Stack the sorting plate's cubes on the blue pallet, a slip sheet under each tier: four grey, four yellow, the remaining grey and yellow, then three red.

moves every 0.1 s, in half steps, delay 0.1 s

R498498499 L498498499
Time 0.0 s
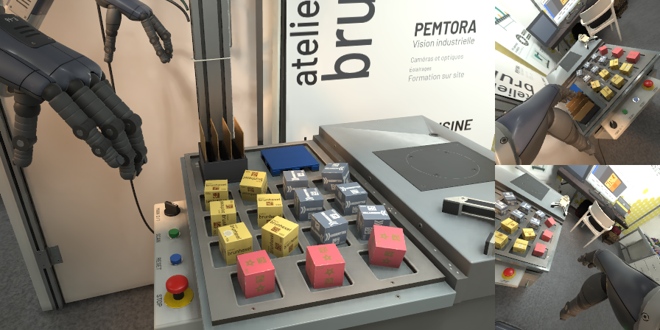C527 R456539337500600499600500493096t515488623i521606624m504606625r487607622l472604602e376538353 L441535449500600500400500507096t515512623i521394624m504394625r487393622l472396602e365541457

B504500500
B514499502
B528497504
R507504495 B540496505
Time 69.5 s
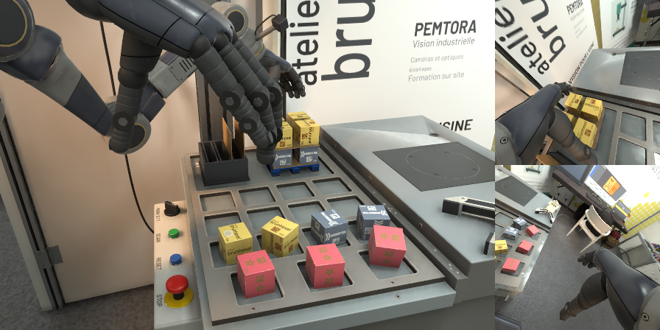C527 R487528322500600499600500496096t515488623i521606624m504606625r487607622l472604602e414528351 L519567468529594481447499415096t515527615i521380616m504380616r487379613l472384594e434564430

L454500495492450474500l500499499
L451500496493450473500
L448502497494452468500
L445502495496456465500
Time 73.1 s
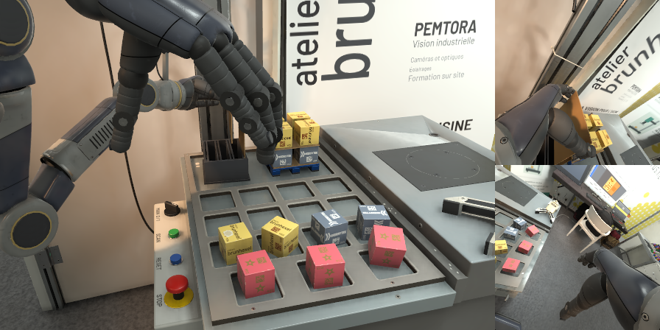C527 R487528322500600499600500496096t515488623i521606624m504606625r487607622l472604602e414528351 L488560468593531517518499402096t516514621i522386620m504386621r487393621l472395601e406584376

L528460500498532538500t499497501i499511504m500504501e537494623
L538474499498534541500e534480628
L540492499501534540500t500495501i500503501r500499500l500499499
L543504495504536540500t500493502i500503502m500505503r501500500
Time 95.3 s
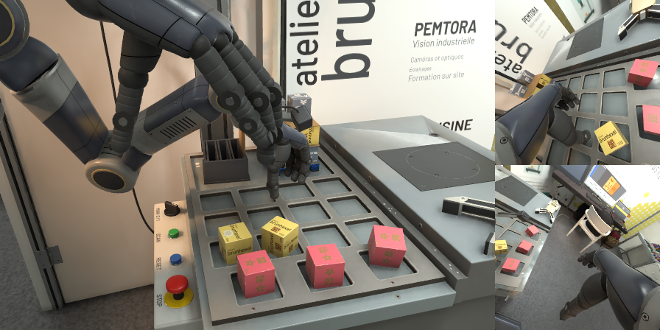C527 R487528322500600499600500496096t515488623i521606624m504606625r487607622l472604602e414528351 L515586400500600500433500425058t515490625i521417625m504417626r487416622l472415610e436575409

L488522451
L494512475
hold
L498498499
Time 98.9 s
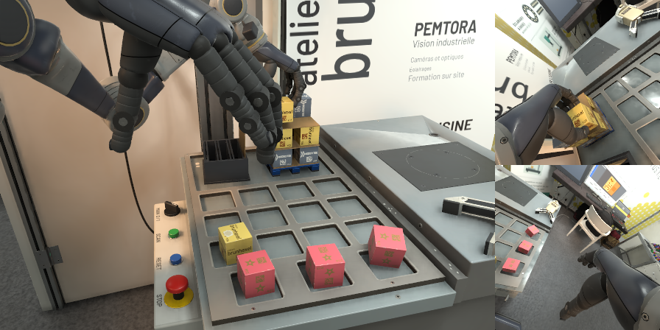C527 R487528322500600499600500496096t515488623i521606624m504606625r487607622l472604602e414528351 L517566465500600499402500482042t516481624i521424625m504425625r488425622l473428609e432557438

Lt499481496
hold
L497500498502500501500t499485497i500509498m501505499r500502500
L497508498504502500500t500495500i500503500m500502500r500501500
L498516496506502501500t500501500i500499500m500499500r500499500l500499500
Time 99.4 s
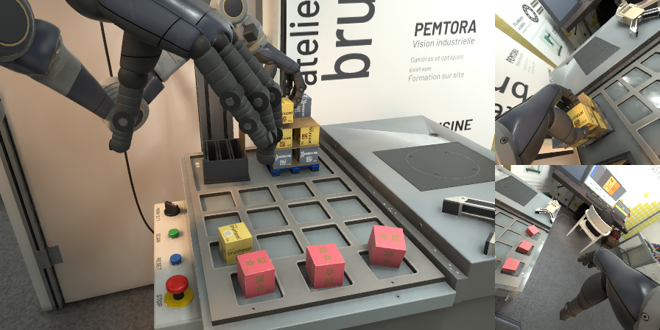C527 R487528322500600499600500496096t515488623i521606624m504606625r487607622l472604602e414528351 L517566465500600500402500482042t516482624i521425625m504425625r488425622l473428609e432557438

L498512496506500501500t501502500i500497500m500498500r500498500l500497500
L499504497503500499500t500502500i500496500m500496500r500496500l500496500
L498500499t500503500i500496500m500496500r500496500l500495500
L498494499t500504500i500497500m500496500r500495500l501493500
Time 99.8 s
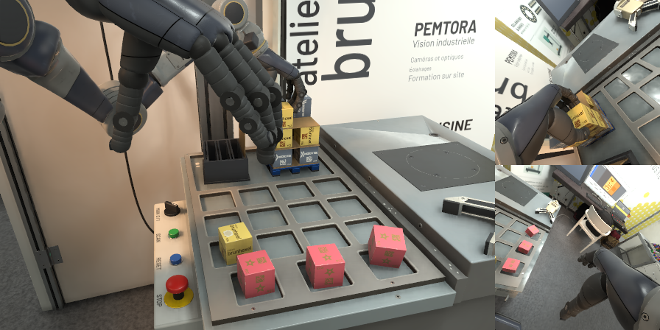C527 R487528322500600499600500496096t515488623i521606624m504606625r487607622l472604602e414528351 L517569465499600504401500483048t516485624i521422625m504422625r488423622l473425609e431559437

L497474498t499503500l500494500
L496456491t499503500i500497500m500497500r500496500l500493500
L488458462i500498500
L478474433500498500500l500497500
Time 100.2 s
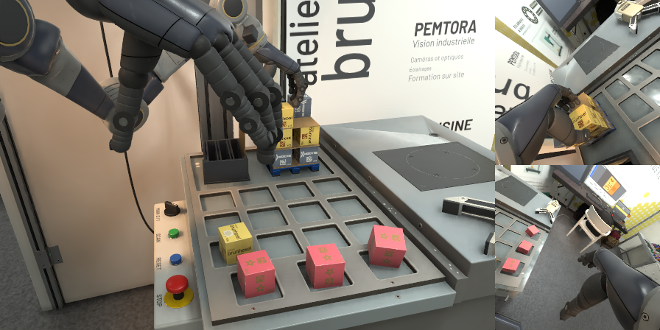C527 R487528322500600499600500496096t515488623i521606624m504606625r487607622l472604602e414528351 L517564464500600503401500483055t515488625i521418625m504418625r487418622l473417609e432557438

L474500416500496500500e485530479
L472522411499496502500
L471532410497494501500
L471536410498494499500
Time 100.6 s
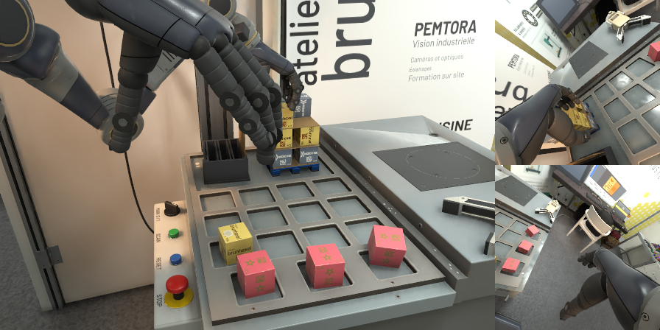C527 R487528322500600499600500496096t515488623i521606624m504606625r487607622l472604602e414528351 L511563447500600503402500481058t515490625i521417625m504417625r487416622l473414609e429563433

L471536410498494499500
L471534410497494501500
L472534411499494502500
L472536411499494502500e473532444
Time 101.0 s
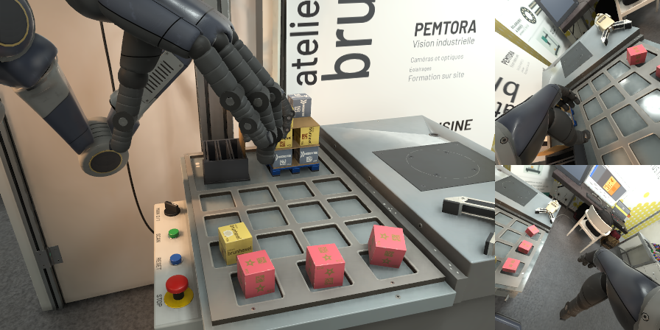C527 R487528322500600499600500496096t515488623i521606624m504606625r487607622l472604602e414528351 L505572427500600502403501476058t515490625i521417625m504417625r487416622l473414609e424574421

L470536411497494501500e468530441
L470534411498494499500e468530434
L472534411500494500500
L472536411499494502500
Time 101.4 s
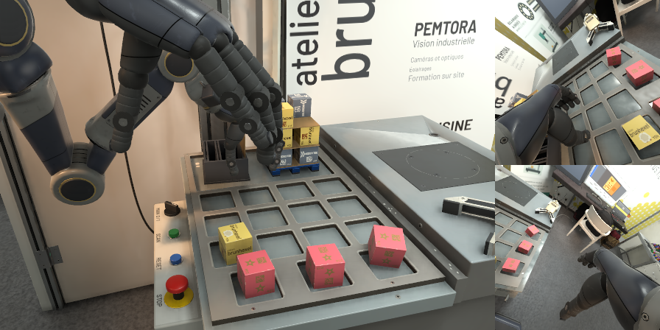C527 R487528322500600499600500496096t515488623i521606624m504606625r487607622l472604602e414528351 L499580408500600501404501471058t515490625i521417625m504417625r487416622l473414609e417581406

L472536415
L474534423500498500500
L480528441
L487520459
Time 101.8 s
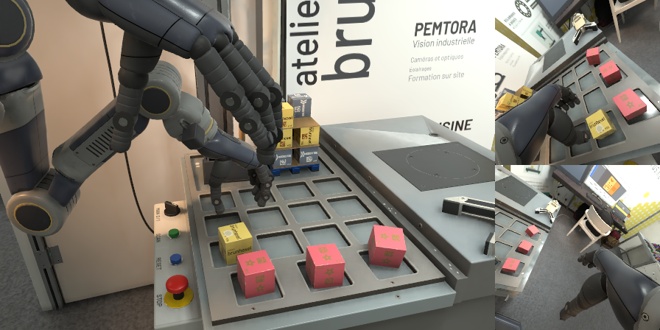C527 R487528322500600499600500496096t515488623i521606624m504606625r487607622l472604602e414528351 L493588389500600501405500467058t515490625i521417625m504417625r487416622l473414609e408585389

L494512480
hold
hold
hold
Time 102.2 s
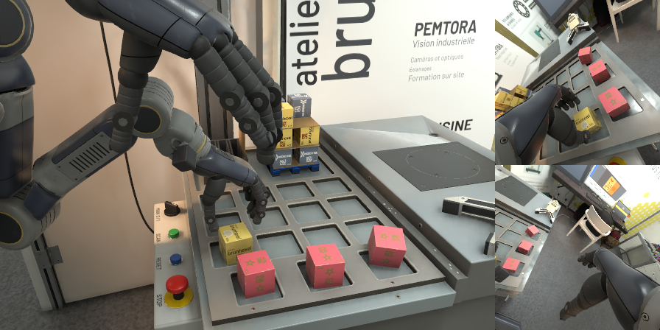C527 R487528322500600499600500496096t515488623i521606624m504606625r487607622l472604602e414528351 L492591384500600501405500467058t515490625i521417625m504417625r487416622l473414609e404585382

hold
L498516499498500499500
L498534499t500499500r500502500l500502500
L498536499t500494500i500503500m500501500
L497528501t500497500m500503500r500503500l500503500e480490460
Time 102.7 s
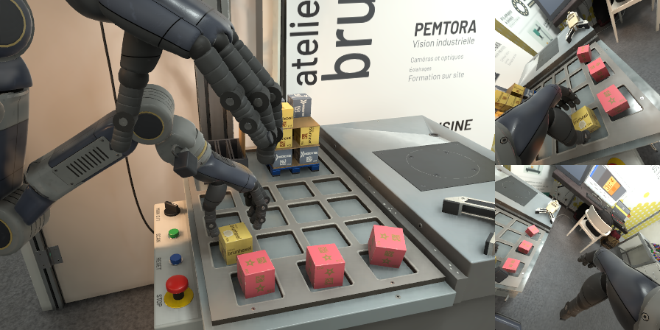C527 R487528322500600499600500496096t515488623i521606624m504606625r487607622l472604602e414528351 L492595384500600500405500467058t515489625i521417625m504417625r487416622l473415609e400584377

L498518499t500495500i500505500m500511500r500505500l500505500e488494474
L498508499t500496500i500505500m500505500r500505500e496496488
Lt500496500i500505500m500505500r500505500l500505500
L498496499t500501500i500505500m501500500r500505500l500504500
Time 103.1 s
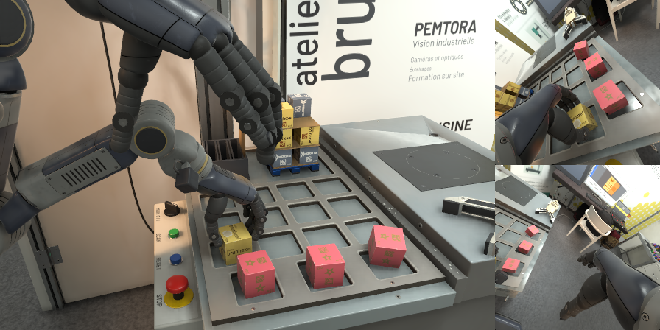C527 R487528322500600499600500496096t515488623i521606624m504606625r487607622l472604602e414528351 L492599384500600500405500467047t515484625i521422625m504424625r488422622l473420609e397583371

L498484499t500494499i500503500m500503500r500506500l500505500
L499468502t501485497i500505499m500504499
L506448513t501478496i500508499m500505499r500503499
L514436527r500504499
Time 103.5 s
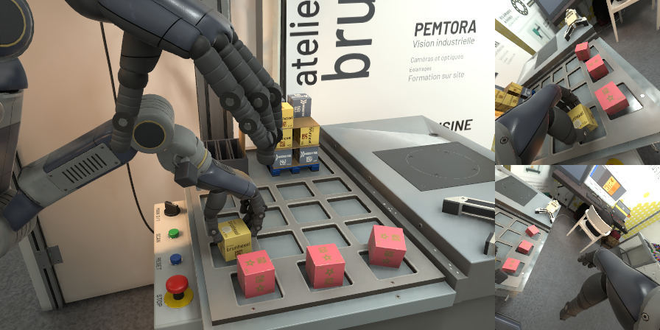C527 R487528322500600499600500496096t515488623i521606624m504606625r487607622l472604602e414528351 L492596385500600500405500467044t516484624i521424625m504425625r487426622l473426609e399584374

L523436551t500480496i499511498m500507498l500503500
L532440571499502502500i499512498m500508498r500503499
L540444580500504500500
L542448584500506500500i500511498
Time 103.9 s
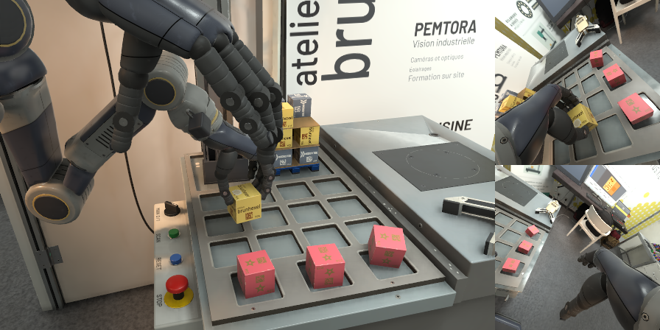C527 R487528322500600499600500496096t515488623i521606624m504606625r487607622l472604602e414528351 L497583396500600500405500468042t516482624i521425625m504425625r487426622l472429609e416583402

L541452586500506500500e545458581
L540454588500506500500e537456574
L542456589501506498500e534456563
L543454587501504498500e532454555
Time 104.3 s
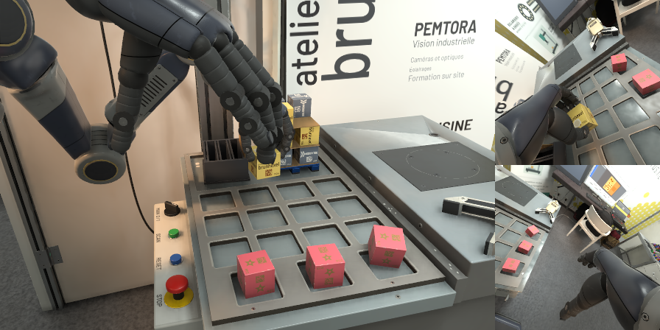C527 R487528322500600499600500496096t515488623i521606624m504606625r487607622l472604602e414528351 L507572415499600500404499472042t516482624i521425625m504426625r487426621l472429609e427573420

L541454586501504498500t499480496m501506499r501502500e532452552
L541454586501506498500e530450546
L540454588501506498500e530446544
L540454588501504498500
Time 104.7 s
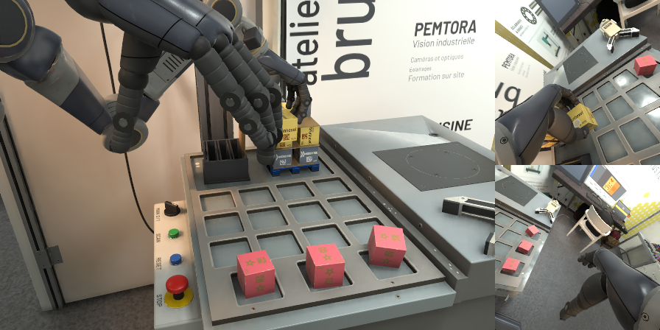C527 R487528322500600499600500496096t515488623i521606624m504606625r487607622l472604602e414528351 L517562435499600500403499477042t515482624i521425625m504425625r488426622l472429609e434562432

L541456586501504498500t499482496i500510498
L541460586501506498500
L541480586i500509498
L539506582501502498500
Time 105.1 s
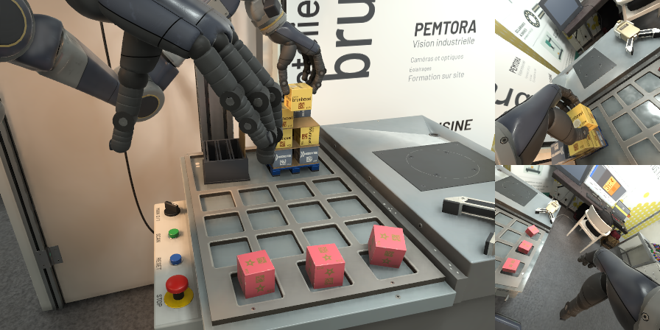C527 R487528322500600499600500496096t515488623i521606624m504606625r487607622l472604602e414528351 L527553455500600500402500481042t515482624i521425625m505425625r488426622l472429609e442549440

L527538556501502498500
L513560529
L503560511t501480496i500510498m500507498
L499542502e489516495
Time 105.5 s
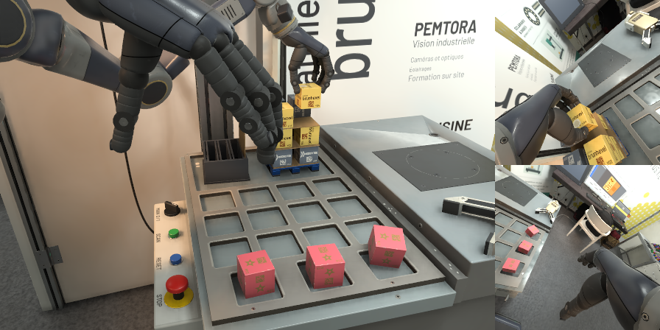C527 R487528322500600499600500496096t515488623i521606624m504606625r487607622l472604602e414528351 L533560468500600499402500482042t515482624i521425625m505425625r488425622l472429609e445545440

L497520498
hold
hold
L499498497
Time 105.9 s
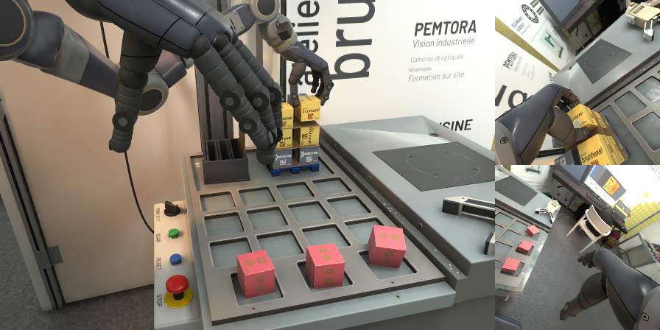C527 R487528322500600499600500496096t515488623i521606624m504606625r487607622l472604602e414528351 L533566469500600500402500482042t515482624i522425625m504426625r488426622l472429609e443547440

L499500497t500485497i499507499m500505499
L499508497501500503500t500495500i500502500m500502500r500501500
L499516497502498504500t500501500i500499500m500499500r500499500l500499500
L499512497t500502500i500498500m500498500r500498500l500497500
L498504496t500502500i500497500m500497500r500496500l500496500
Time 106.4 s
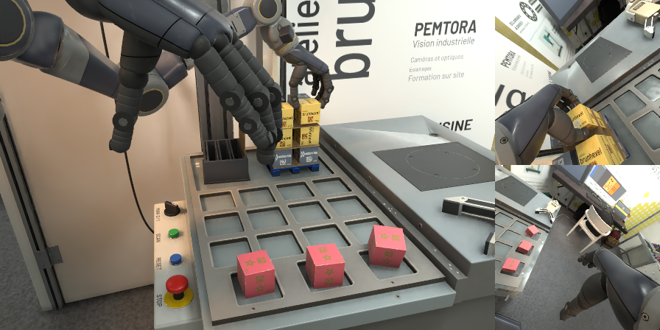C527 R487528322500600499600500496096t515488623i521606624m504606625r487607622l472604602e414528351 L534568468499600501402499481044t515484625i521424625m504425626r488425622l472429609e443548439

Lt500503500i500496500m500496500r500495500l500495500
L497494498i500496500m500496500r500495500l500492500
L498474499i500498500l500493500
L496450500498498499500t500503500i500497500m500497500r500496500l500492500
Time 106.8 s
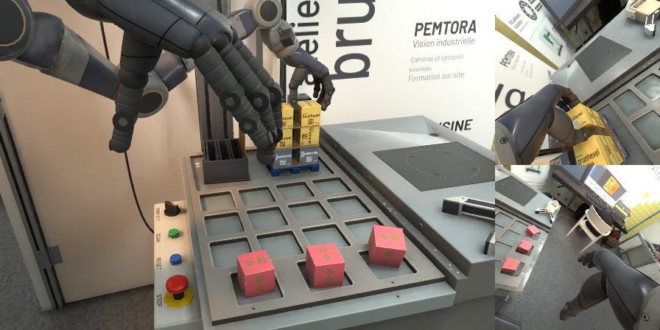C527 R487528322500600499600500496096t515488623i521606624m504606625r487607622l472604602e414528351 L534569468499600501402499481052t515487624i521420625m504420626r488420622l472422609e443548439

L483438501486484496500t500510500i500489500m500489500r500489500l500488499
L469440505472468492500t500518500i500481500m500481500r500482500l500484496
L457458505468460487500t500523498i499483500m500476499r500477499l500481492
L449482504467458485500t500523493i500476492m500477494r500475493l500483490
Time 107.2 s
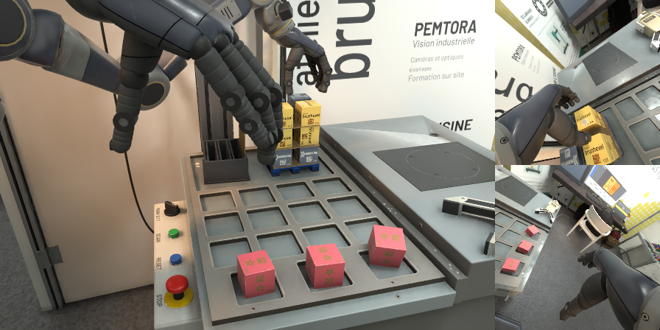C527 R487528322500600499600500496096t515488623i521606624m504606625r487607622l472604602e414528351 L531557469502599490405499469074t515498625i521408626m504408626r488408622l472407608e443545441

L443498505466456482500t502521490i500479490m500480491r500484494l500483488
L443506505468456480500r500490494
L441512504471458478500t499506496m500493496r500494496
L442514502473458474500t500502499l499495495e449564460
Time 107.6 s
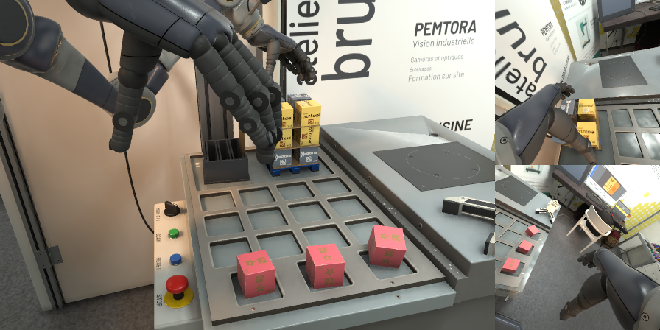C527 R487528322500600499600500496096t515488623i521606624m504606625r487607622l472604602e414528351 L520555469523592470421500439096t516525616i521382617m504382618r488384616l473388597e434556438

L443514501474458473500t499501499l499496497
L443514501476458469500t500500499
L443518498479458469500
L444524496482458468500
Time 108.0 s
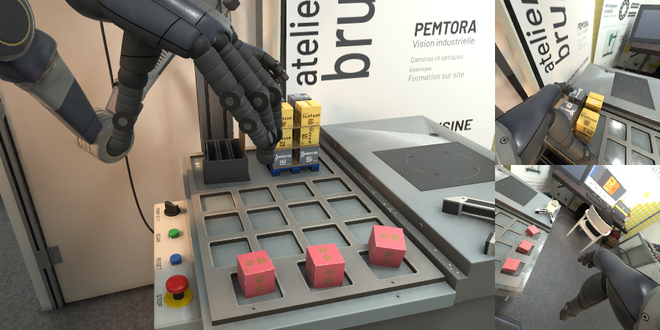C527 R487528322500600499600500496096t515488623i521606624m504606625r487607622l472604602e414528351 L508558470553577465445500416096t515526615i521380616m504379617r487380613l472384593e424571426

L449528495486458466500
L452530494489458465500
L453534493491458464500
L459540491494458464500
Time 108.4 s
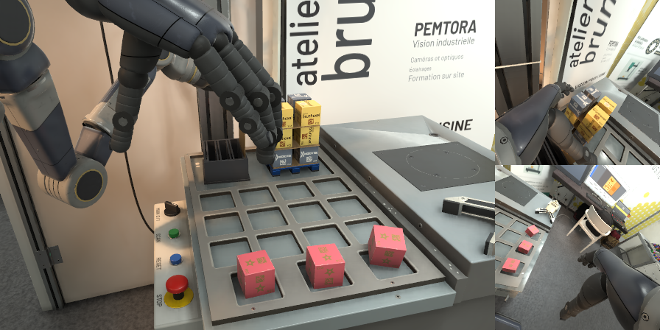C527 R487528322500600499600500496096t515488623i521606624m504606625r487607622l472604602e414528351 L498563470580556480475500403096t516526615i521380616m504379617r488379613l472383593e415582402

L464542490498460464500
L466542491501464468500
L470538491501474475500
L476532493502484485500
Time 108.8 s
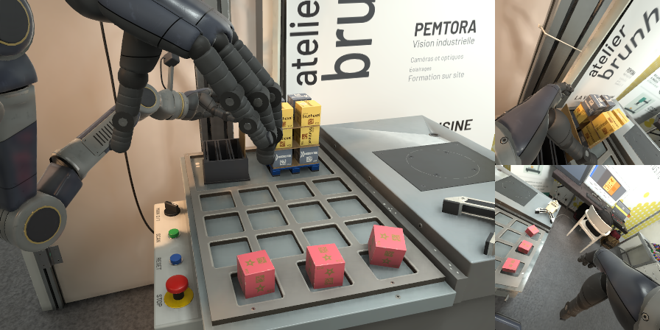C527 R487528322500600499600500496096t515488623i521606624m504606625r487607622l472604602e414528351 L490572470594532505506500400096t516526615i521380616m504379617r488379613l472383593e406584377

L486520496
hold
hold
hold
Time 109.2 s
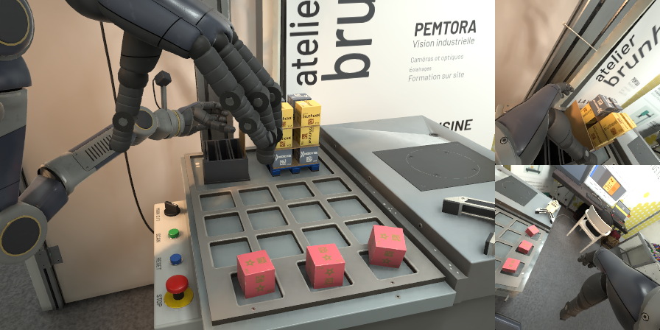C527 R487528322500600499600500496096t515488623i521606624m504606625r487607622l472604602e414528351 L487577469596526513513500401096t515526615i521380616m504379617r488379613l472383593e404583370

L522512502
L545526504i500502501m500501500r500501501l500501501
L543532503t500496502i500504501m500502500
L529528502t500498502i500504503m500503503r500503502l500503503
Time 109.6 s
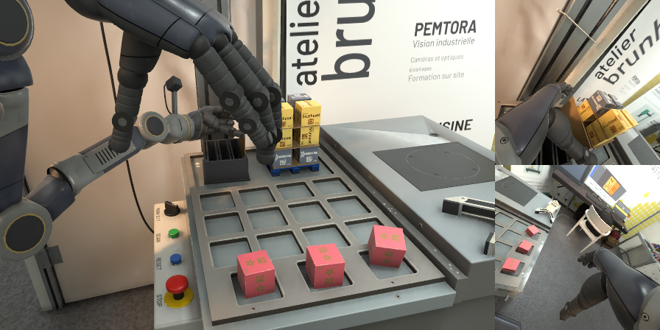C527 R487528322500600499600500496096t515488623i521606624m504606625r487607622l472604602e414528351 L493580470596526512513500401096t515526615i521381616m504380617r488380614l472384593e404584373

L513516501t500490507i500510507m500511508r500511507l500510508
L500504500500498500500t500493505i500504504m500503503r500505503l500504503
Lt500498500i500500499m500498498
L499500497t500496499i499501498
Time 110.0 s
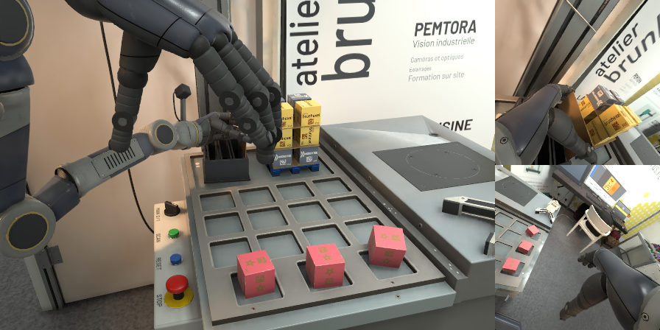C527 R487528322500600499600500496096t515488623i521606624m504606625r487607622l472604602e414528351 L496584470596526513514500401096t515523619i522383619m504386622r488387618l472391599e405584375

Lt500497500i499502499
L500496500t500492504i499510505m500507504r500507504l500504503
L498486499t500490504m500508504
L497472498t500489504i500509505m500507503
